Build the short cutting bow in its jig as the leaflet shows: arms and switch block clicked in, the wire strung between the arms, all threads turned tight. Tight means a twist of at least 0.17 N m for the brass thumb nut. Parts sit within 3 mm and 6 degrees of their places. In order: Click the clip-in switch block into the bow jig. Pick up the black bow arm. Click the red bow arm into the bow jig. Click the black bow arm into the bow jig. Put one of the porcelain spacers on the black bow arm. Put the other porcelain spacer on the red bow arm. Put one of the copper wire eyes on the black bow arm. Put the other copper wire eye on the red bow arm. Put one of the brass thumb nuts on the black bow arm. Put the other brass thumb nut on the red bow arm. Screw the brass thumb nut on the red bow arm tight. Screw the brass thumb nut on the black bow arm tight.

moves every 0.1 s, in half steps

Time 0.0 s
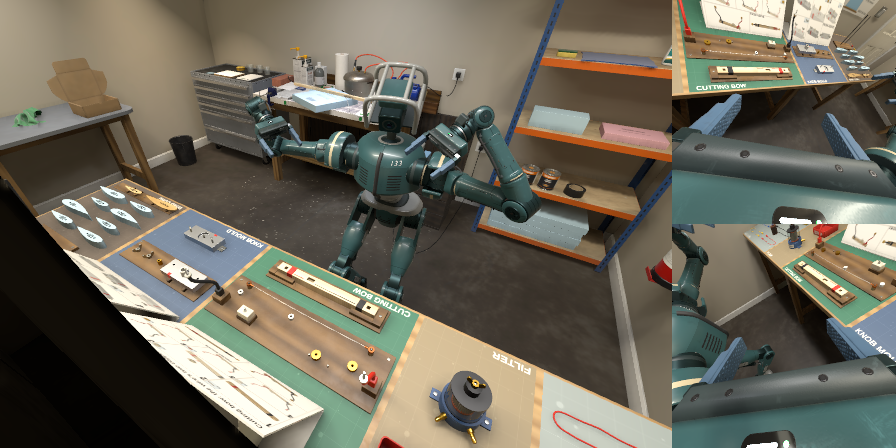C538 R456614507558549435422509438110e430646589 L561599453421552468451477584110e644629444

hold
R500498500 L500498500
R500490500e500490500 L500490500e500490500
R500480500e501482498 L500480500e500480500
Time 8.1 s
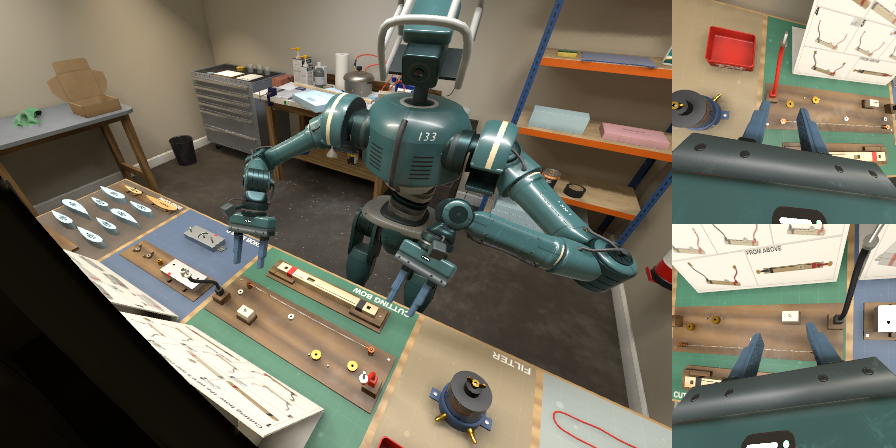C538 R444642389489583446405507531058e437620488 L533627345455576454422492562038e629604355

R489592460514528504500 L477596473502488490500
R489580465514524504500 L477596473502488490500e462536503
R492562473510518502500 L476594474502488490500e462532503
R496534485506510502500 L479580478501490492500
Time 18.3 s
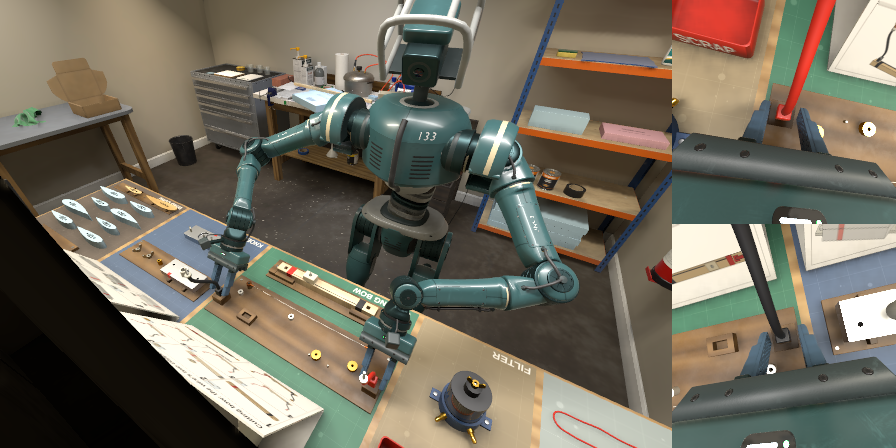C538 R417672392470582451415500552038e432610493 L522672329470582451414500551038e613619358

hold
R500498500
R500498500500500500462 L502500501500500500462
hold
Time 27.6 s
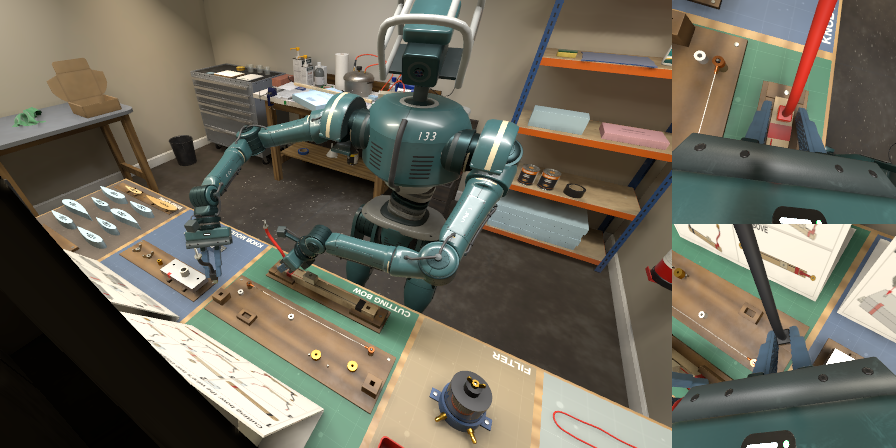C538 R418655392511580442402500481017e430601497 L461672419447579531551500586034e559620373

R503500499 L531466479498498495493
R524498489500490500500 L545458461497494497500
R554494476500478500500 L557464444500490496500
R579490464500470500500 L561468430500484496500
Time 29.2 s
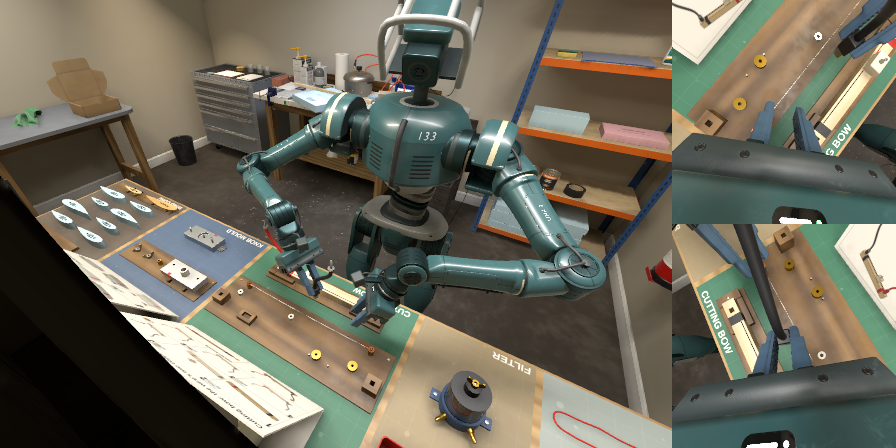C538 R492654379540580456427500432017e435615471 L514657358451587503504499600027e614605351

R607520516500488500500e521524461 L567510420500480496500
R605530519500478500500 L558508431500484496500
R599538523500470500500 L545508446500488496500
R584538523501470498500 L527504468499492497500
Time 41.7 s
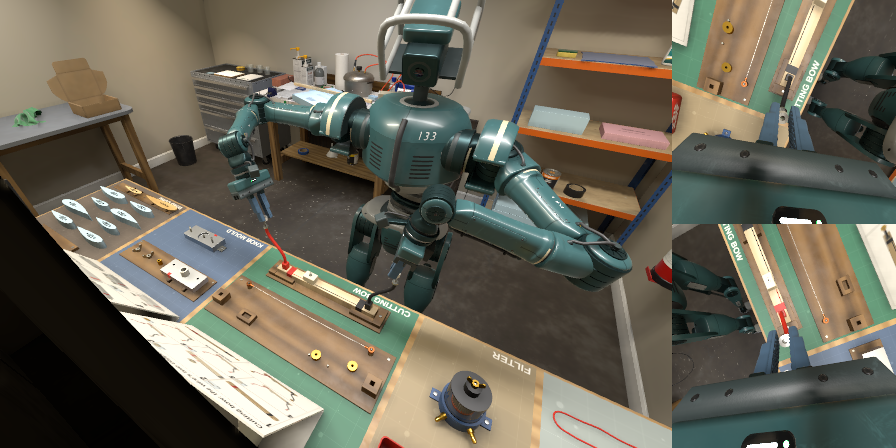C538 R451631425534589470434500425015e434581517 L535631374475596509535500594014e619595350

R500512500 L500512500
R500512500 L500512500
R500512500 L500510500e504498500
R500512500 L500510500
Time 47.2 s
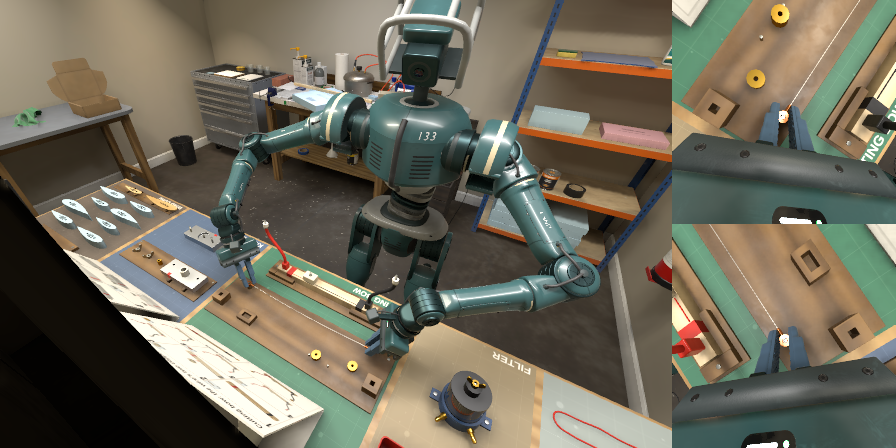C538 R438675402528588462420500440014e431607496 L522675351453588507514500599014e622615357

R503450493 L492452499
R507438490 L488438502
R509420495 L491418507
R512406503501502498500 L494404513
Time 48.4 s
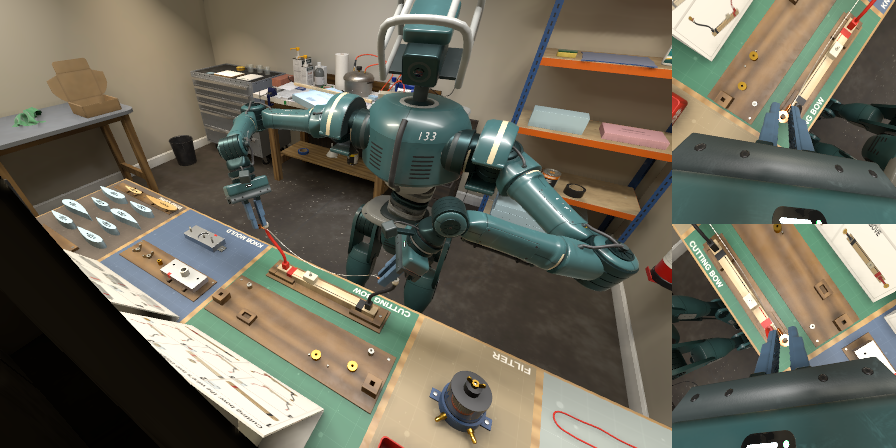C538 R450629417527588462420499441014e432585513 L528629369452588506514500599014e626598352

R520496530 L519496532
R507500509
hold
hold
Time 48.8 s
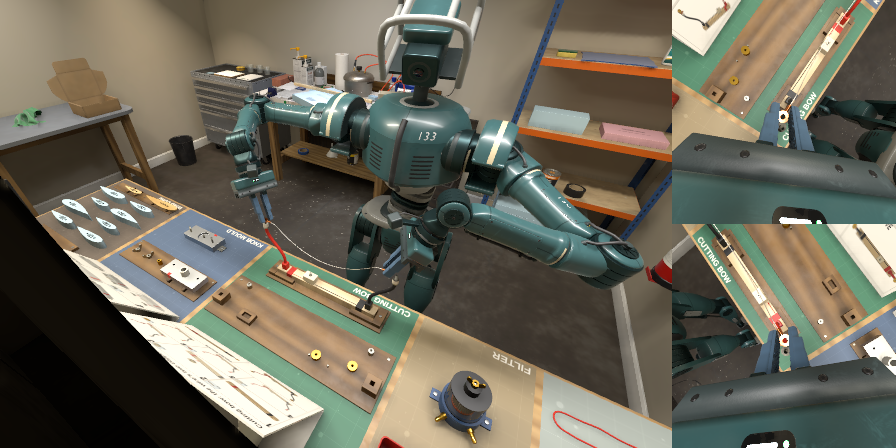C538 R452628421528588462420500440014e434582517 L530628373453588507514500599014e628597353

hold
L500500500498500499500
hold
hold
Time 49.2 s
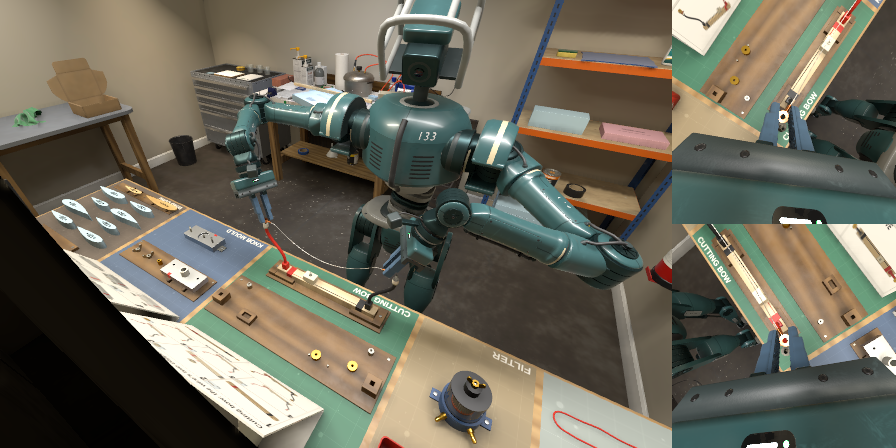C538 R452628421528588462420500440014e434582517 L530628373453588506514500599014e627597353

R499500502 L502500501
R498502506 L506502501
R496502509 L511502500
R495502511 L511502500
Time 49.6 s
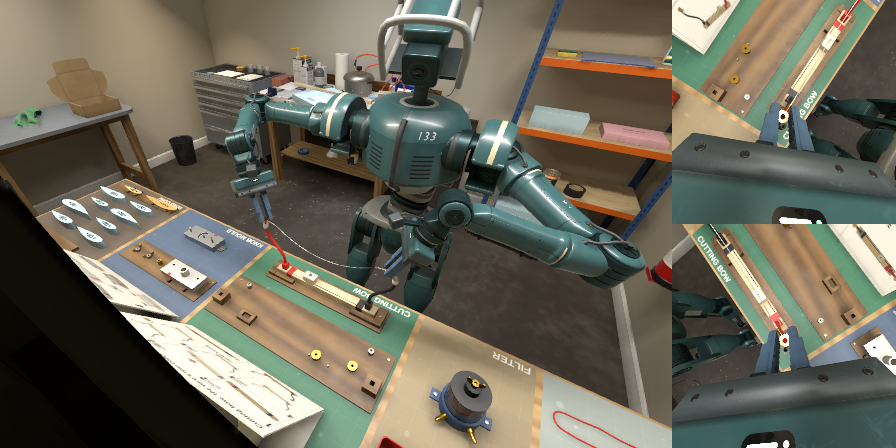C538 R452629421528588462420500440014e434581518 L531629373453588506514500599014e629597353

R497502512 L510502502
R498502510 L510502502
R496502509 L512502503
R495502511 L513502501
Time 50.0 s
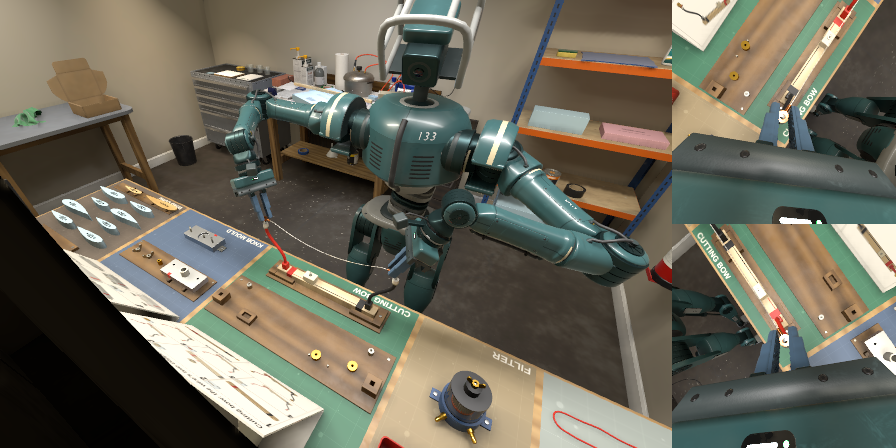C538 R451629424528588462420500440014e435579520 L534629373453588506514500599014e631597354

R496504509 L508506501
R498508504 L504508502
R500512500 L500510500
R500512500 L498512499
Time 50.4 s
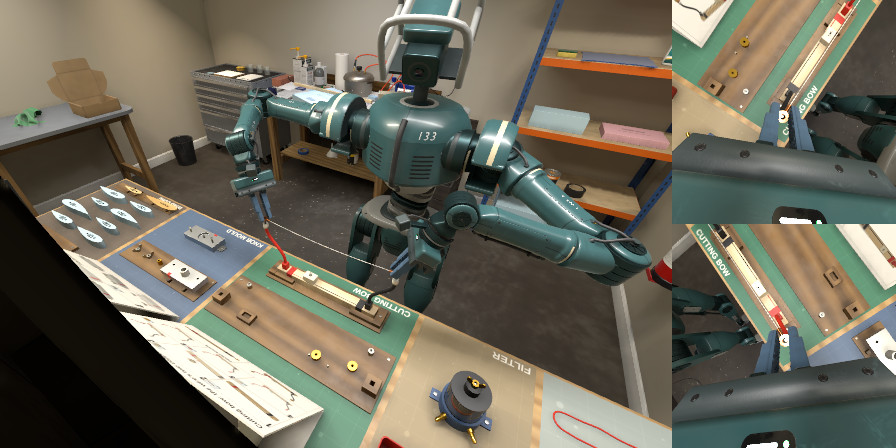C538 R450631425528588462420500440014e436578521 L535630373453588506514500599014e633597355

R500512500 L500512500
R500512500 L500512500
R501512498 L500512500
R501508498 L500510500
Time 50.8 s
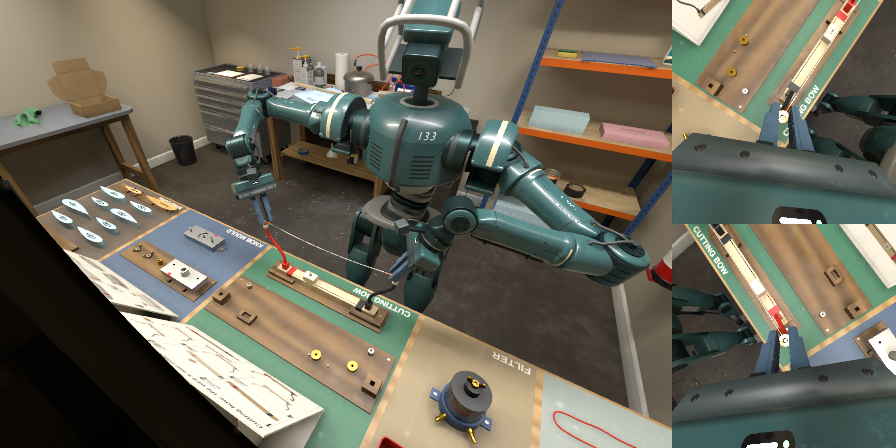C538 R451633425528588462420500440014e436578521 L535633373453588506514500599014e633598355

R500504500 L500504500
R500500500500500500516 L500500500500500500516
hold
hold
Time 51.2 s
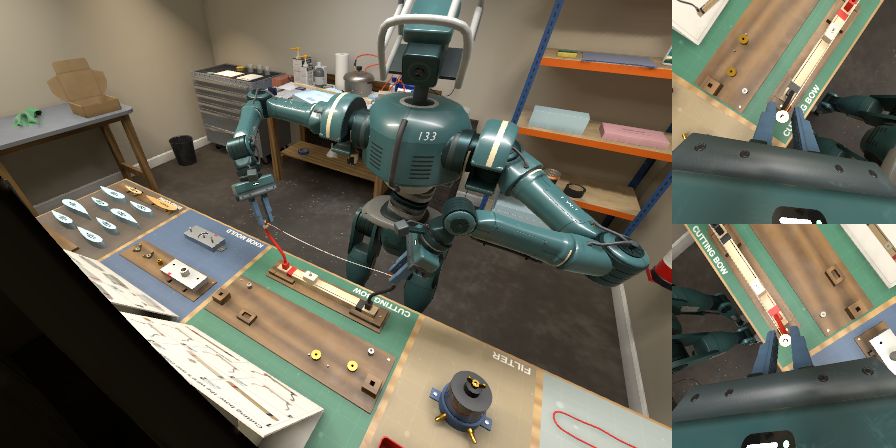C538 R451634425528588462420500440022e436578521 L535634373453588506514500599027e633599355

hold
hold
hold
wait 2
R493476506501498503507 L509476495501498498507
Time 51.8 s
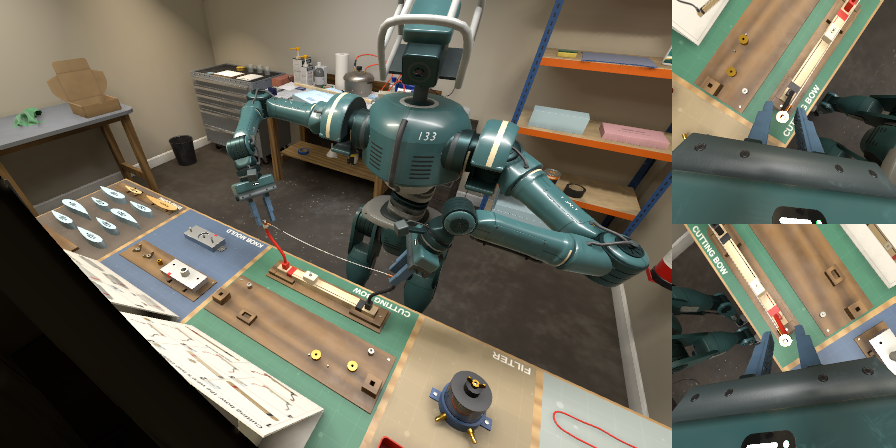C538 R450633425528588462420500440030e436578521 L535633373453588507514500599030e633599355

R489452504503494503500 L515456487502496496500
R497450481503484508500 L498458469501490487500
R509466454506472511500 L475478452502482481500
R510478437507468514500e460568396 L459510443501478477500
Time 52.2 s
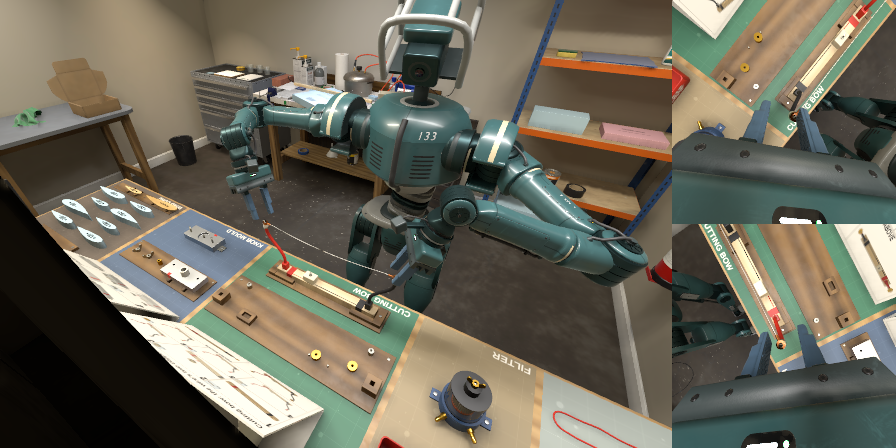C538 R451624419527591469430497429037e432584514 L533626366461592504504498600037e628595352

R514484432506468516500e468558388 L457538444501478477500
R519498432506468516500e478546386 L461560450502480479500
R519516432506468516500 L464576456502480481500
R516536433504466515500 L466584459501482483500
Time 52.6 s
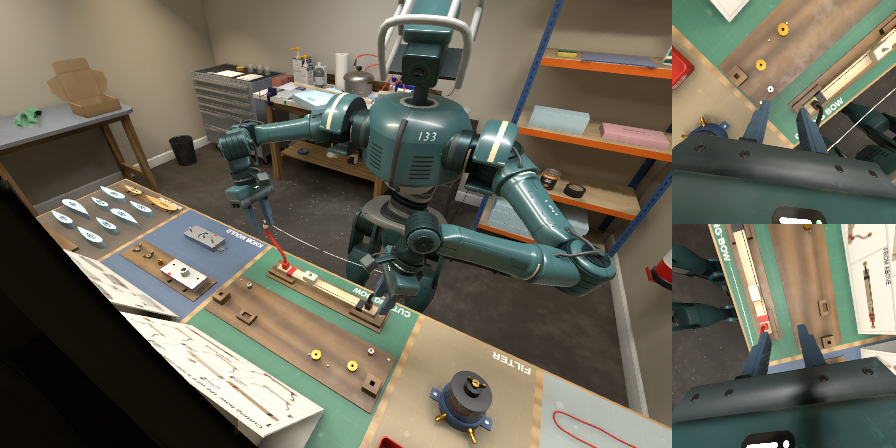C538 R454625405523595479449494414037e427594489 L525640355476597501489496599037e613598349

R516550433505466513500 L466584459501484483500
R516556433505468513500 L466582459501484483500
R514558432504468515500 L466582459501482483500
R514558432504468517500 L465584461501482483500
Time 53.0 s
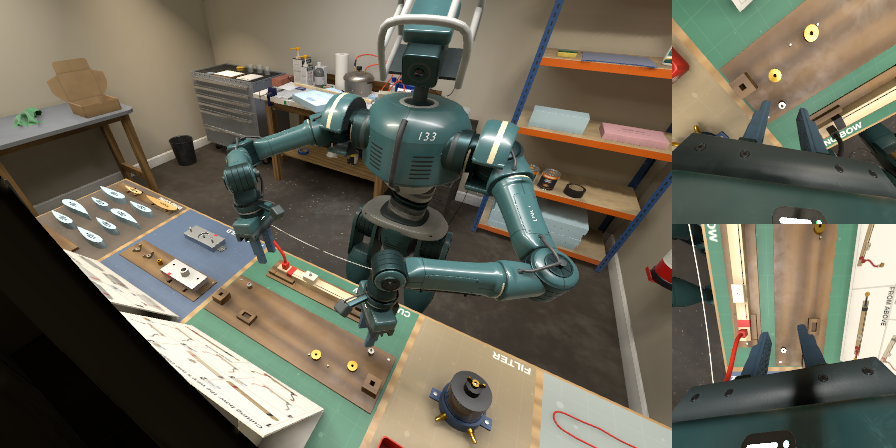C538 R458637390517598489473494404037e429601470 L518658347490599500476497597037e600604350

R514556432506468516500 L467582462500484485500
R514556432506468516500 L472570468499486487500
R512556431504468515500 L481552474500490489500
R512554431504468515500 L489530486500494496500
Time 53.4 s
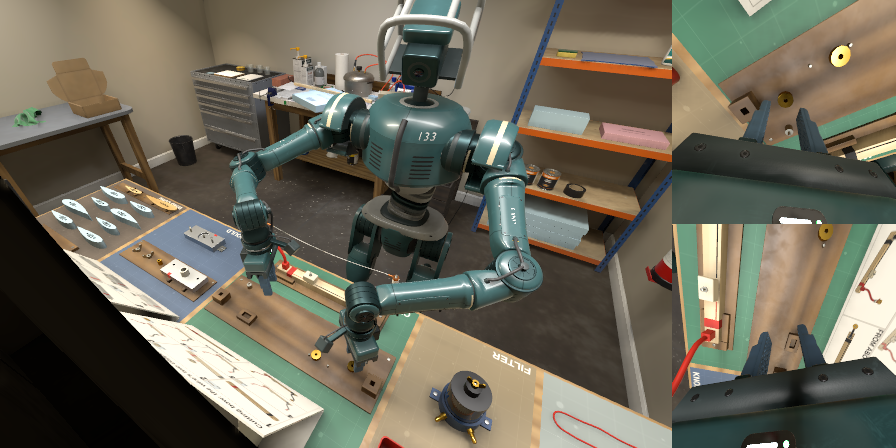C538 R461649376508600497497497400037e436604452 L512671340499600501467499594037e587608353

R512554433504470515500
R512546442503474512500
R509534454502480510500
R504520476499488506500
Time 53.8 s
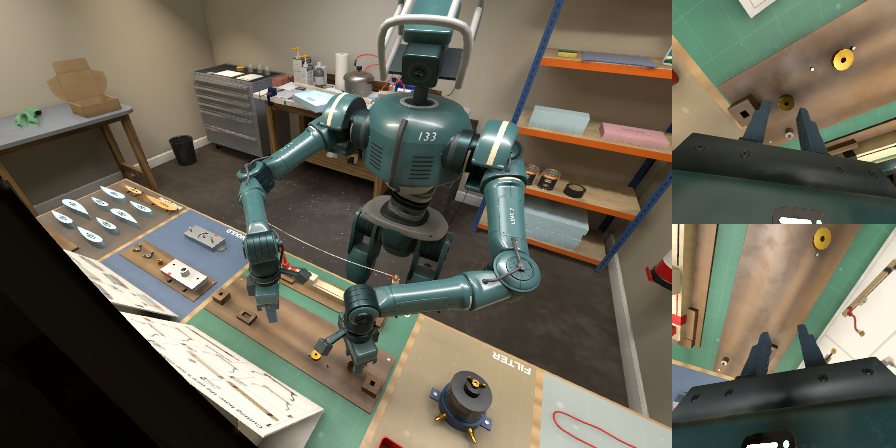C538 R464658364500600501515501401037e445605438 L512671340499600500467500594037e587609353

hold
R500500500
hold
hold
hold
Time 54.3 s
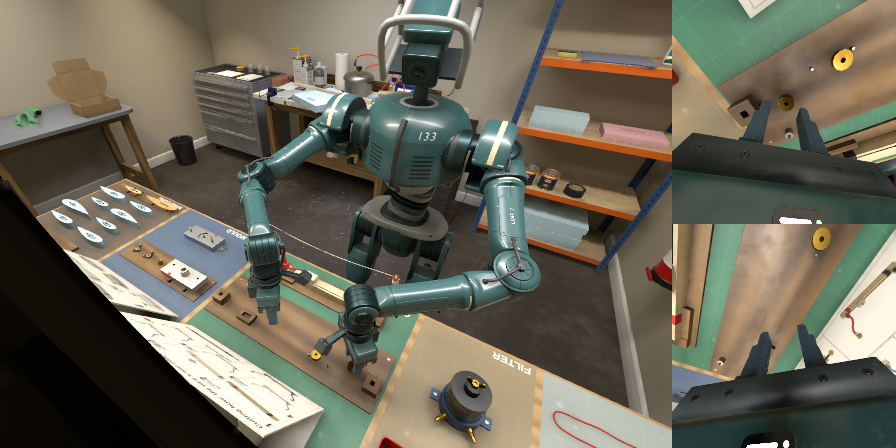C538 R464659364500600500516500401037e445605438 L512671340499600500467500594037e587609353

L499516502
L498532504
L498536504
L499526502
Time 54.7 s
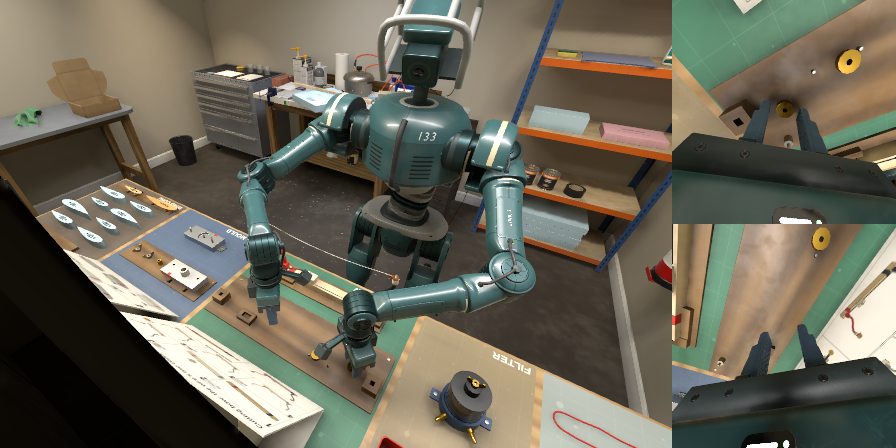C538 R464659364500600500516500401037e445605438 L512677341499600500467500594037e586611354

L501520503
L500516500
L500510500
hold
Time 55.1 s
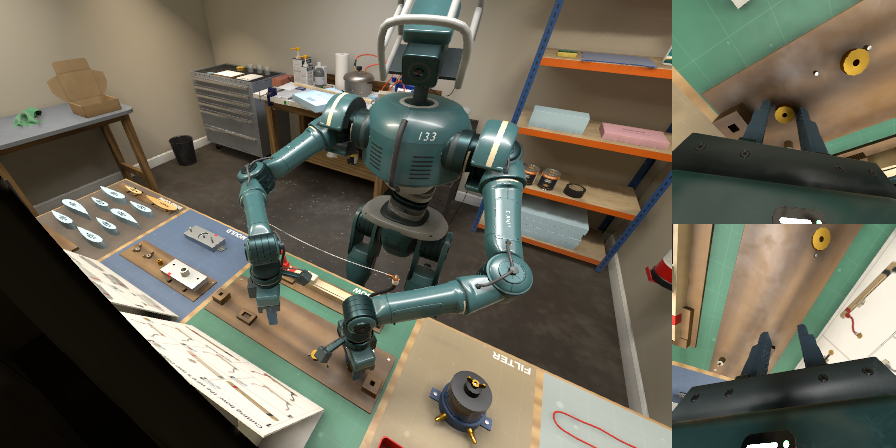C538 R464659364500600500516500401037e445605438 L512680341499600500467500594037e586612355

hold
L500500500500500500463
hold
hold
hold
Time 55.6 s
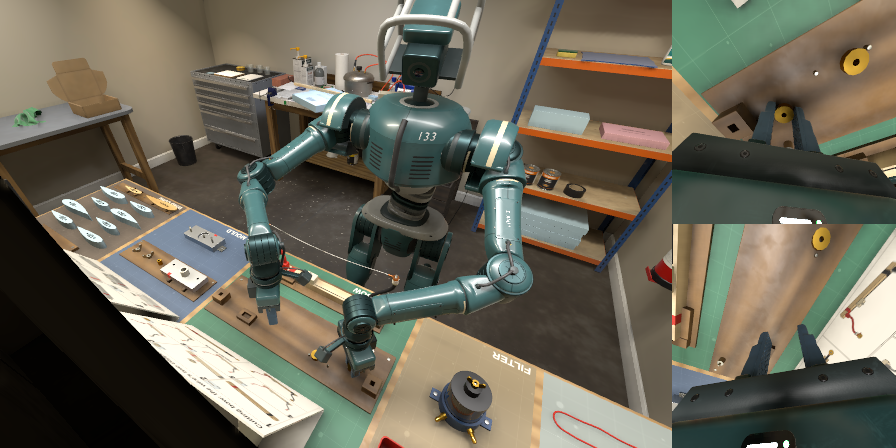C538 R464659364500600500516500401037e445605438 L512680341499600500467500594024e586612355

hold
hold
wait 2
L500478500
L502454501500498500500
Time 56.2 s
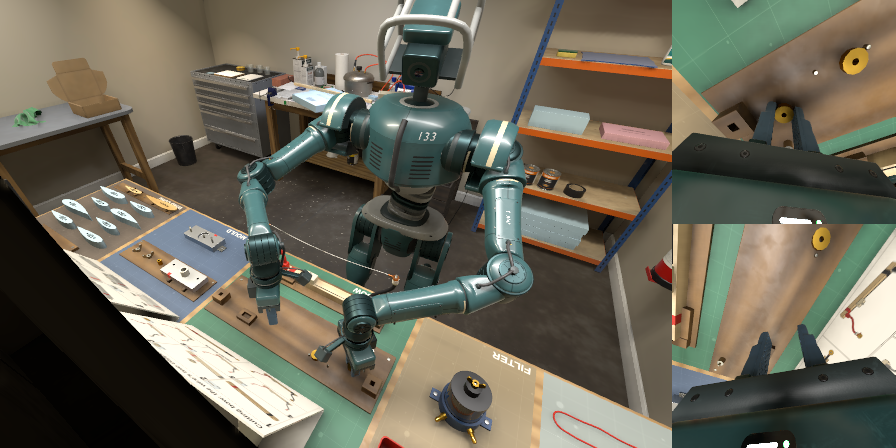C538 R464659364500600500516500401037e445605438 L512680341499600500467500594023e586612354

L506434507500488500500
L511430516501478498500
L513436521501470498500
L516450522501464498500
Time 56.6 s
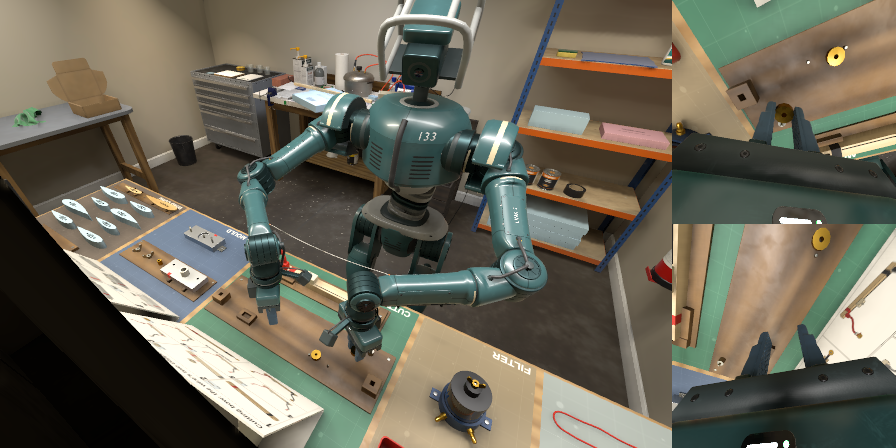C538 R464659364500600500516500401037e445605438 L514665344499600500454500589023e589607352

L516456524500462500500
L516458524500462500500
L517458525503462499500
L517458525503462499500
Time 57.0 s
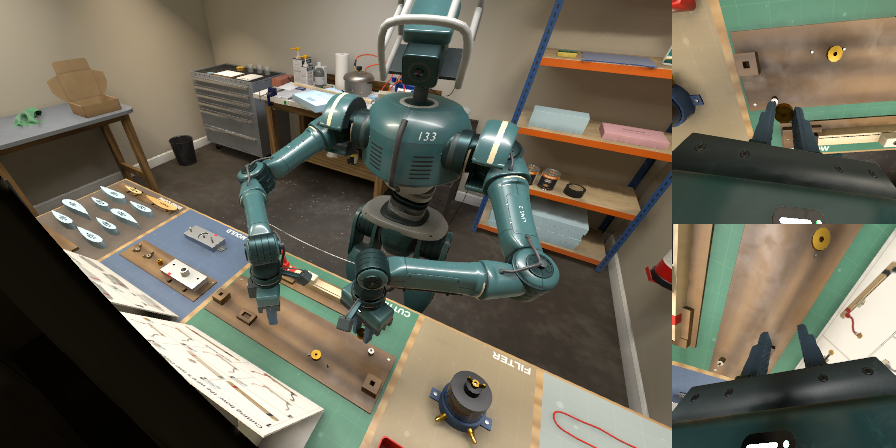C538 R464659364500600500516500401037e445605438 L517655349499600500431499572023e593605351

L516458524501462498500
R503502497 L516458524500462500500
R522512485 L516458524500462500500
R545522472 L516458524501462498500e507482494
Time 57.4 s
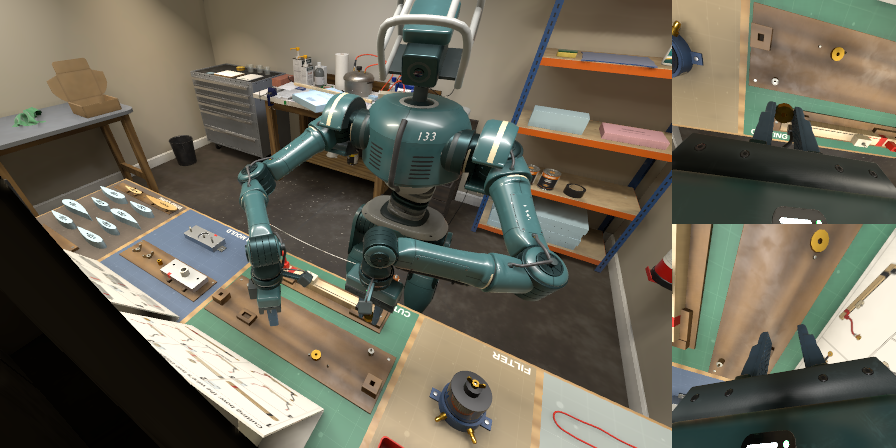C538 R465659363500600500516500401037e446606436 L520646355499600500413499549023e595603350

R562530462 L516458524501464498500e507464490
R571534457 L516458524501464498500e511462490
R575536454 L516458524502462501500e513460490
R572532455 L517458525502462501500e510458491
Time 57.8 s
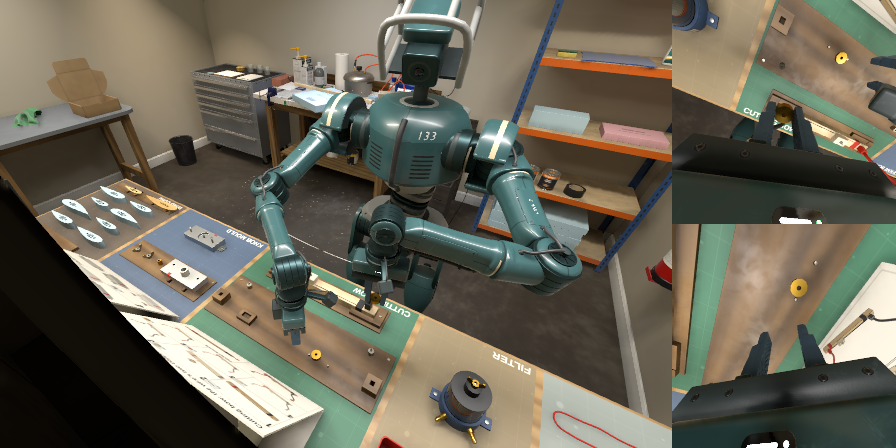C538 R480666354500600500516500401037e458608426 L524637360499600500403499524023e597596348

R560528463 L517458525501462498500e510452491
R547520472 L516458524501462498500e507460494
R526510485 L516466524500462500500e508474497
R509504493 L515476526500462500500e505474498
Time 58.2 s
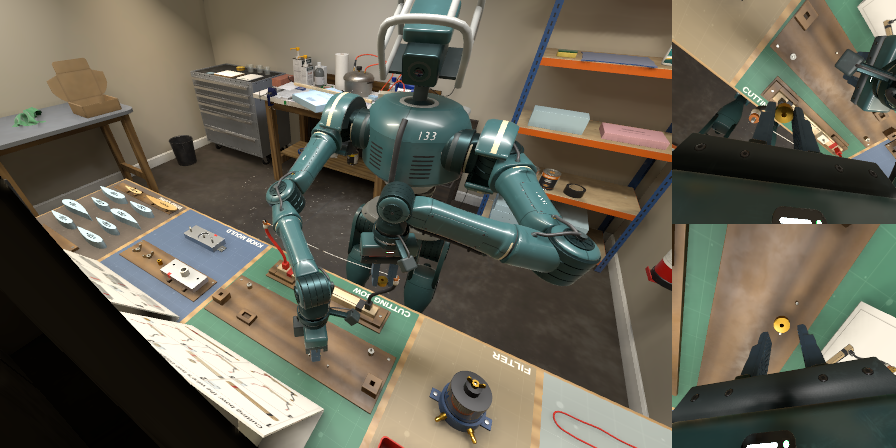C538 R490671348500600500516500401037e468609420 L527628365499600500400499496023e599588346

L516488524501462498500e512470497
L514500523503462499500e512482498
L516506524502462501500
L516508524500464500500
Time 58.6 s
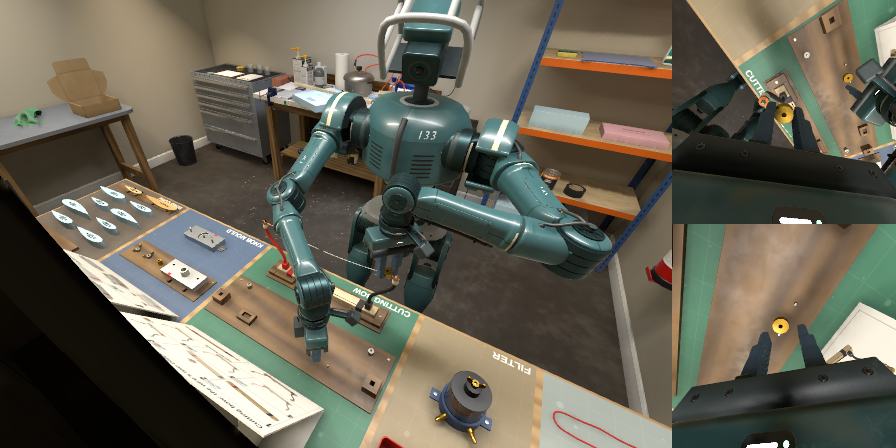C538 R490671348500600500516500401037e468609420 L530627370499600500405499468023e601584346

L516508524500464500500
L514508523501464498500
L513506521501468498500
L510504517500476500500
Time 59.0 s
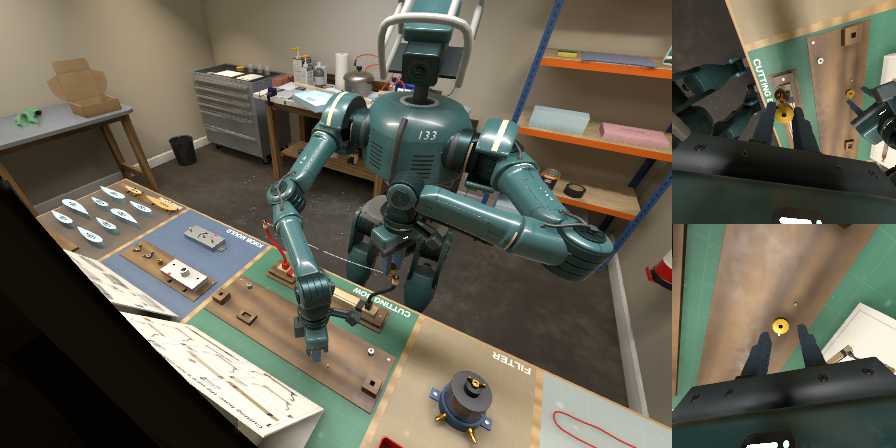C538 R490671348500600500516500401037e468609420 L533629375500600500417500445023e602585346

L507502509500486500500
hold
hold
hold
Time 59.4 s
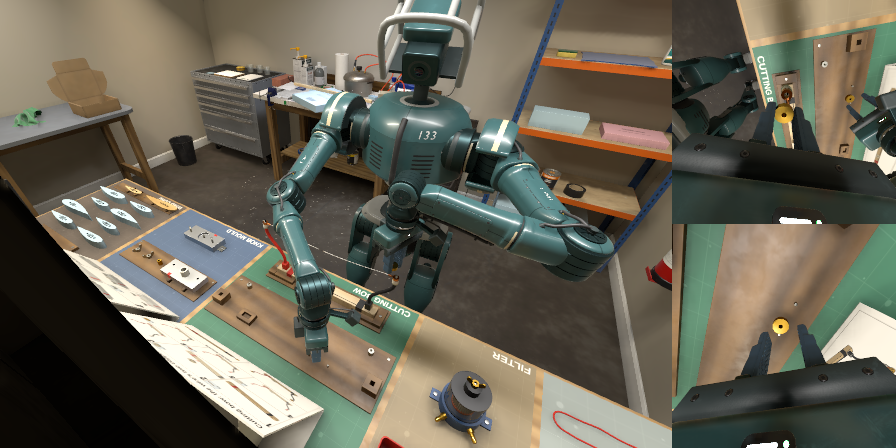C538 R490671348500600500516500401037e468609420 L534629377500600500420500439023e603585346

R500516504
R499532506
R499536506
R501528503
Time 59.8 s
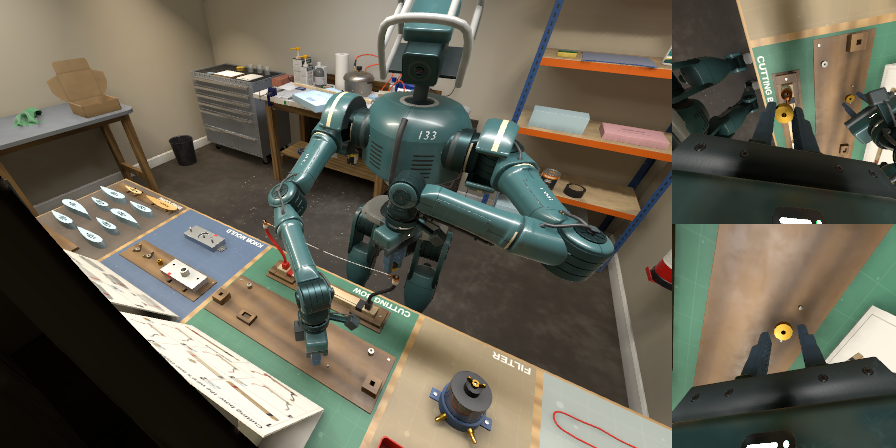C538 R490677349500600500515500401037e469611421 L534629377500600500420500440023e603585346

R502520501
R502514501
R500508500
R500504500
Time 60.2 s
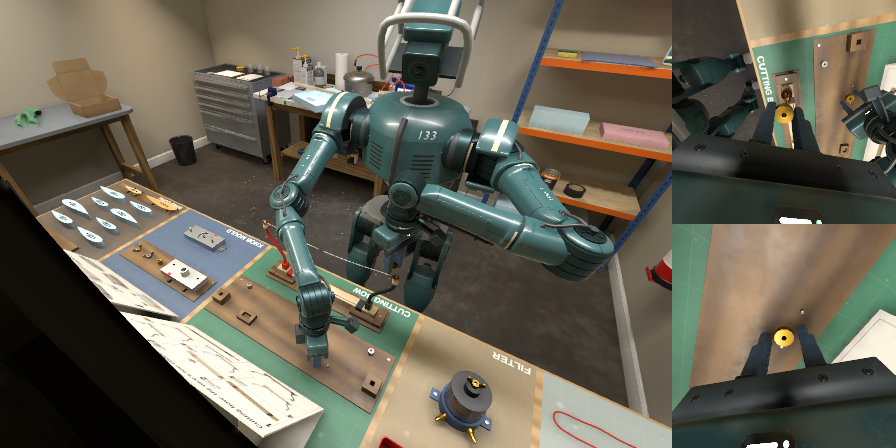C538 R490680349500600500516500401037e470612421 L534629377500600500420500440023e603585346

hold
R500500500500500500463
hold
hold
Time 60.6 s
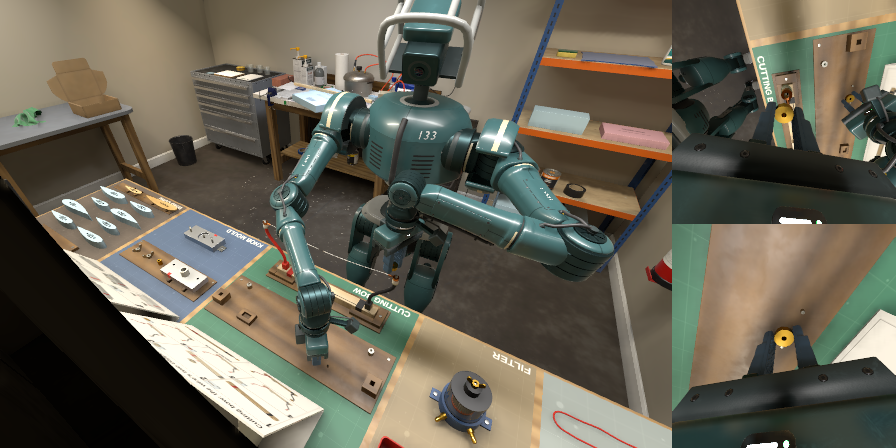C538 R490680349500600500516500401024e470612421 L534629377500600500420500440023e603585346

hold
hold
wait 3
R500478500
R498458504500498500500
